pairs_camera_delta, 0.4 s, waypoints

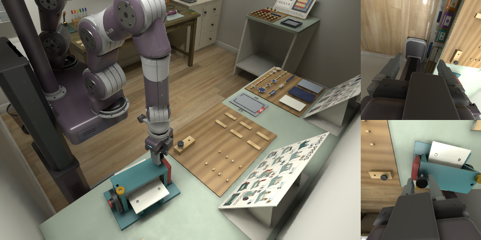R -73 133 797, -4 71 70, -55 57 -61, 39. L -101 -271 1049, -5 72 69, 70 52 -49, 94. Base. Camera 1679, 5 -72 -69

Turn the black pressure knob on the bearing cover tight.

R: position x=-1 y=+1 z=+0 rotation rx=+1.5 ry=-33.6 rz=-32.6 | L: position x=+0 y=+0 z=+0 | base forward=+0 left=+0 turn_left=+0.0
